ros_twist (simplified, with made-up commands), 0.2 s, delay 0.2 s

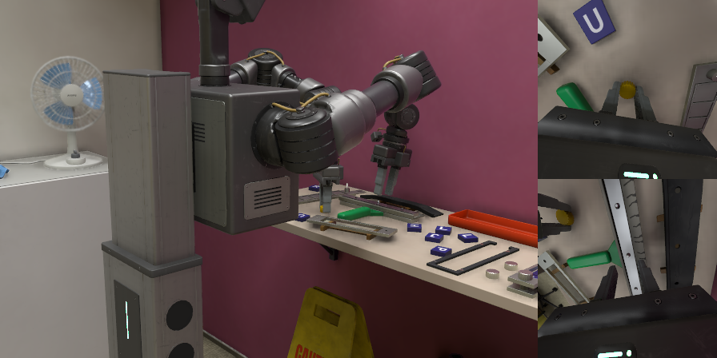R 580 -31 65, -17 10 -98, 99 1 -17, 36. L 466 77 17, 0 0 -100, 51 86 0, 26. Base. Camera -714 -1080 468, 63 74 -22, 76 -65 0

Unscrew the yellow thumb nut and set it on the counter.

right_twist: {linear: {x: -0.002, y: 0.007, z: 0.001}, angular: {x: -0.03, y: 0.01, z: 0.02}}
right_gripper: {position: 0.036}
left_twist: {linear: {x: 0.000, y: 0.000, z: 0.000}, angular: {x: 0.00, y: 0.00, z: 0.00}}
left_gripper: {position: 0.020}
cmd_vel: {linear: {x: 0.000, y: 0.000}, angular: {z: 0.00}}
